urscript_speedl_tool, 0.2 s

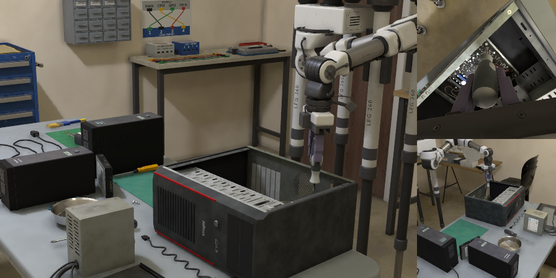R 285 488 1535, 0 100 0, 17 0 -99, 31. Base. Camera 731, 0 28 96, 100 -1 0

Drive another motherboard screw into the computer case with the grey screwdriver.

speedl(in_tool([0.014, 0.001, 0.020, 0.00, 0.00, 0.00]), a=5)
rq_move(205)
set_base([0.000, 0.000, 0.00])
